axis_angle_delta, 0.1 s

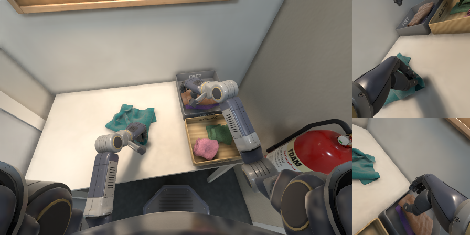R 558 -53 976, 22 16 -96, 78 56 27, 44, tips 15 17 124, 21 76 125, 4 76 125, -13 77 122, -28 79 109. L 396 164 848, 7 -3 -100, -92 38 -7, 3, tips 17 -35 126, 21 -52 126, 4 -54 125, -13 -48 122, -28 -49 109. Base. Head 0 58. Camera 101 0 1507, 53 0 -85, 0 -100 0

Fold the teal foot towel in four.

right position: 0.0 0.0 0.0; thumb: 0.0 0.0 0.0; index: 0.0 0.0 0.0; middle: 0.0 0.0 0.0; ring: 0.0 0.0 0.0; little: 0.0 0.0 0.0
left position: -0.9 0.7 0.0; rotation: -0.03 0.44 -0.90 1.2; gripper: 0.0; thumb: 0.0 -2.2 -0.8; index: -0.2 1.3 -0.5; middle: 0.0 0.5 -0.2; ring: 0.0 0.1 0.0
base: 0.0 0.0 0.0
